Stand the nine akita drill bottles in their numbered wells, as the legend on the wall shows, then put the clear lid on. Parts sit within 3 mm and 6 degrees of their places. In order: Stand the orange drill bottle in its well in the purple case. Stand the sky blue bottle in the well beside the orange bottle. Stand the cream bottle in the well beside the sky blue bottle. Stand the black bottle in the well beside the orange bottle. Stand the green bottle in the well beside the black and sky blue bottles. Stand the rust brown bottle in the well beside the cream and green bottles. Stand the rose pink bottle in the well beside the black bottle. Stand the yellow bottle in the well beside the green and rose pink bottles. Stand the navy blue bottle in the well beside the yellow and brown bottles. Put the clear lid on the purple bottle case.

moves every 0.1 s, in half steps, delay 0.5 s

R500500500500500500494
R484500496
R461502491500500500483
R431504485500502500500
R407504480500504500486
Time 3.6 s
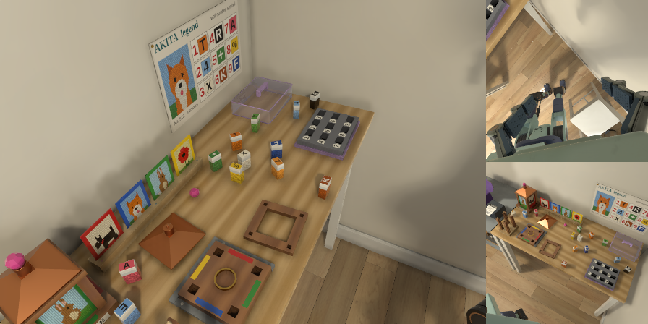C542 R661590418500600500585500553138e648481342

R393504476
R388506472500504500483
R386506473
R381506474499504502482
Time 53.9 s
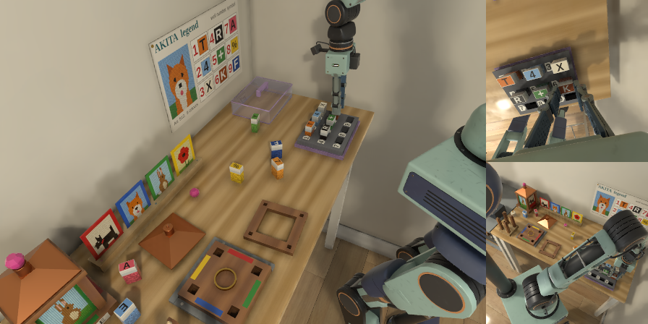C542 R565642466509599494548501588031e588504426

hold
hold
hold
R500484500
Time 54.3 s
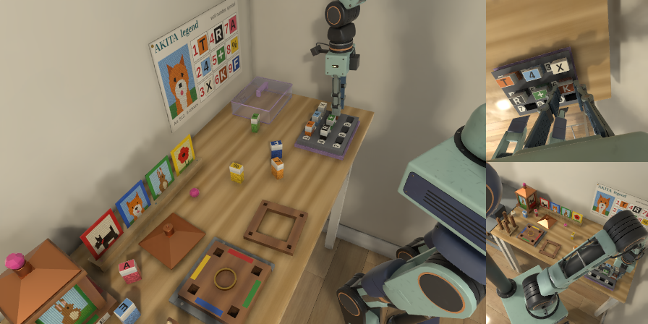C542 R565643466509599494548501588031e588504426

R500460500
R492436493
R479422478500498500500
R455430456501494503500
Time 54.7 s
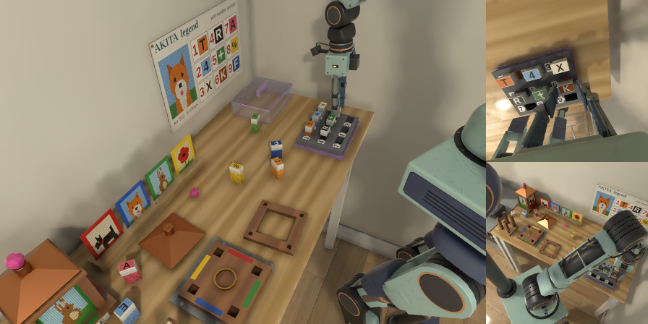C542 R565643466509599494548501588044e588504426

R432456434501490503500
R416478419501488503500
R413488417501486503500
R413490415500486504500
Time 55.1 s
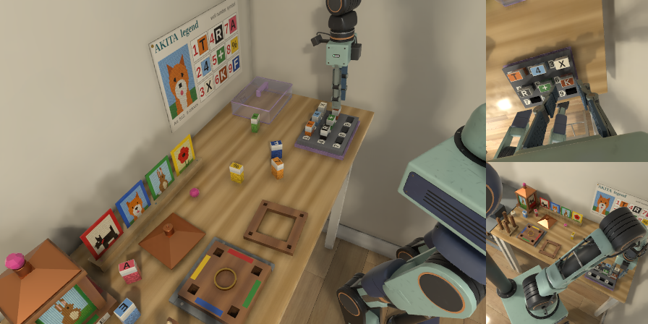C542 R564633465509599495548501588044e590500422

R413492415500486504500
R414494418500484504500
R415496416500484506497
R414496414500484506497
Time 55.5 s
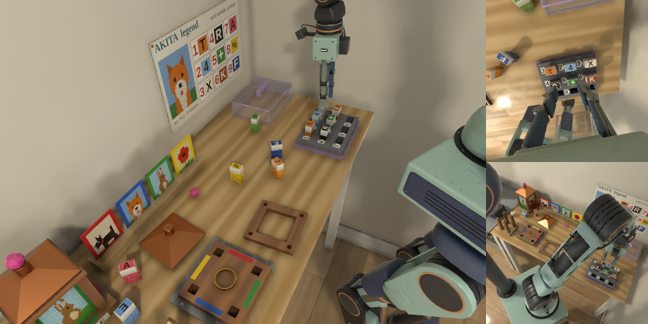C542 R550624451507600497541500591044e587492410

R415496416501482507500
R414498418501482507500
R414500418500482506500
R411500415500482506500
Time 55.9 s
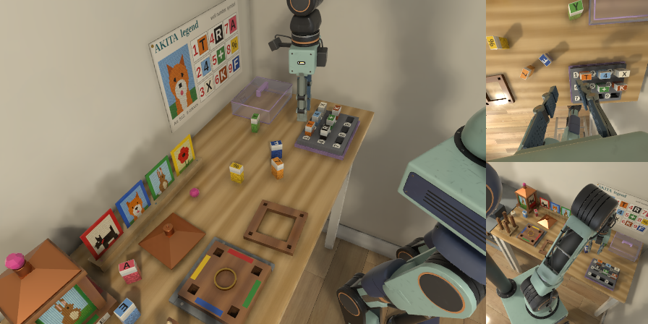C542 R531622432504600499530500596044e580490403

R411500415500482506497
R415500416500482506500
R413500415499480508500
R415502416499482508500
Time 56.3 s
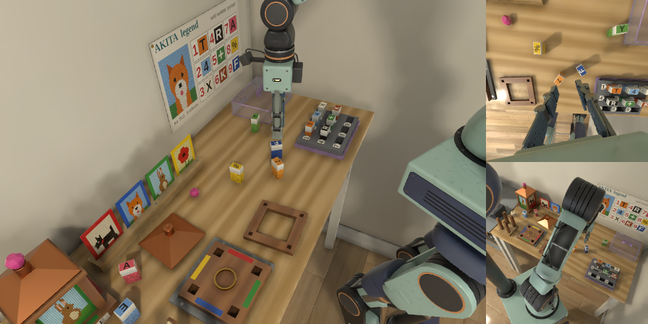C542 R512622414500600500517500599041e573490397

R415502416499482508500
R415504416501482507500e452532481
R415504416500482506497e451536478
R413504415499482508497e448540473
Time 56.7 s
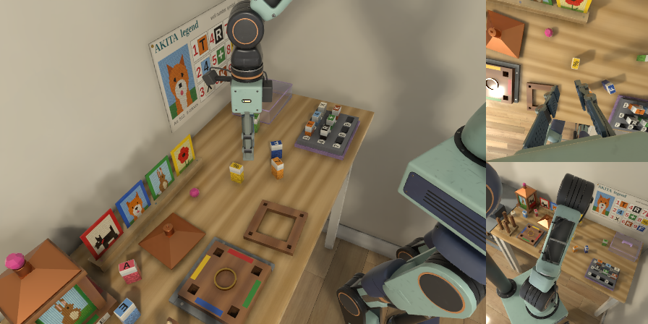C542 R493622395496600500503500600038e563494392

R414506418499484508500e450544469
R415508416500484506500
R415510416498484506500
R413514415497486507500
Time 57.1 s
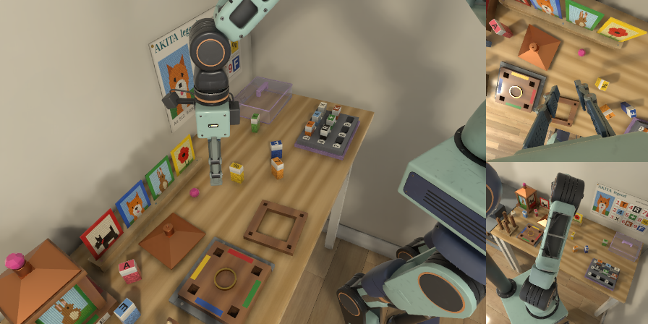C542 R474622377492600499489500599038e552501387

R418516420500488506500
R421522423500488506500
R427530430498490506500
R448534451499492504500
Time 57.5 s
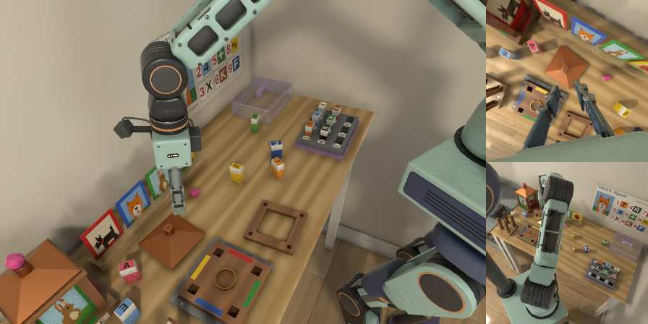C542 R455623358488599497476500597035e540511380

R468536472
R485526490500498504500
hold
hold
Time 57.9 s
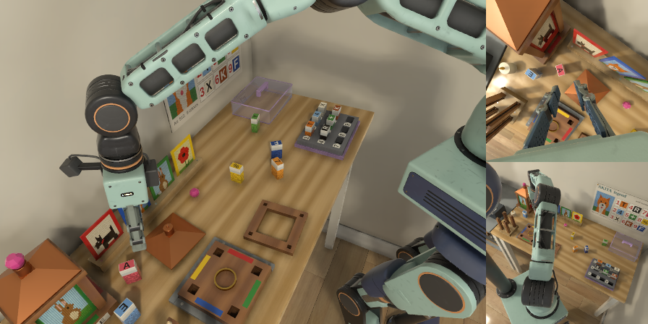C542 R438628341486599495467500594035e529527369

hold
hold
hold
R500508504
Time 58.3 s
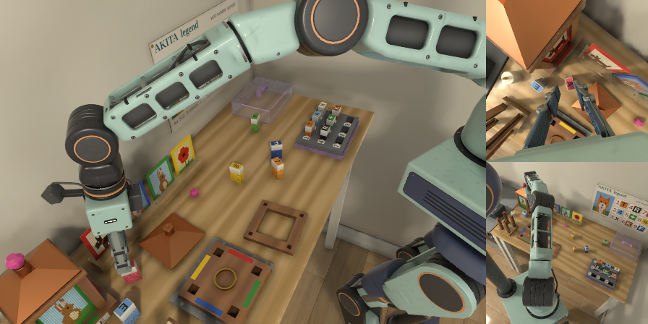C542 R432634335484599494464500593035e524540362

R499516508
R499522508
R500524506
R499530502
R499534502
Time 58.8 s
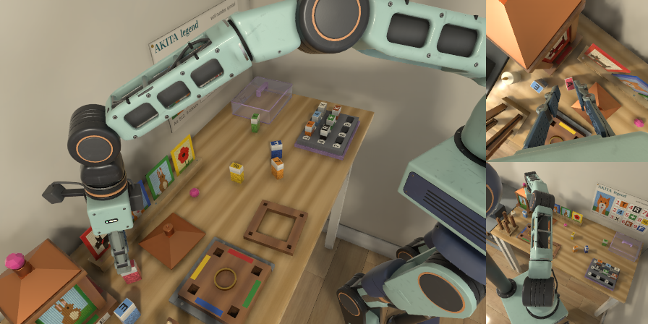C542 R432634335484598494464500593035e524539363

R500528500
R500518500500500500479
R500510500
R500506500
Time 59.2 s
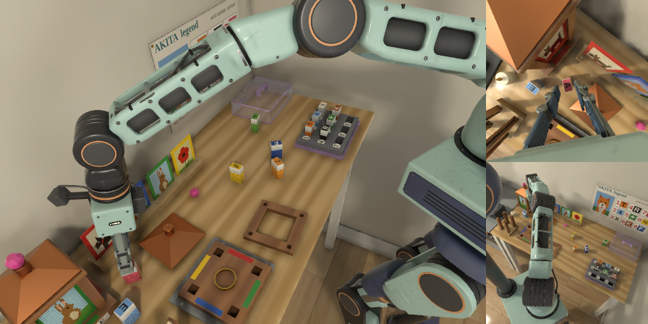C542 R432638337484599494464500593035e523542363

hold
hold
hold
R500478500500504500500
